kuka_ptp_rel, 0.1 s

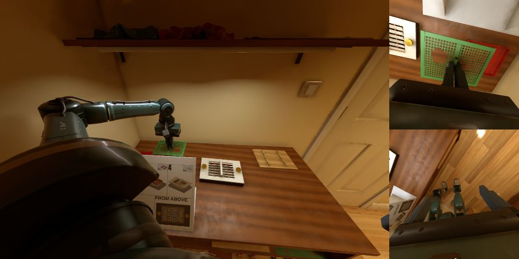R joints 111 45 -89 114 -70 98 -110, 384 -162 388, 0 0 -100, 0 -100 0, 110. L joints 67 91 -77 102 88 -80 -130, 357 502 201, 0 0 -100, -62 78 0, 5. Torso joints 467. Base. Head 45 34. Camera 92 63 634, 59 58 -56, 71 -71 0

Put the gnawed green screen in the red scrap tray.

L: PTP_REL {A1 -1.56, A2 0.93, A3 -1.29, A4 -2.05, A5 0.49, A6 3.03, A7 -2.72}
L: GRIP(0.3)
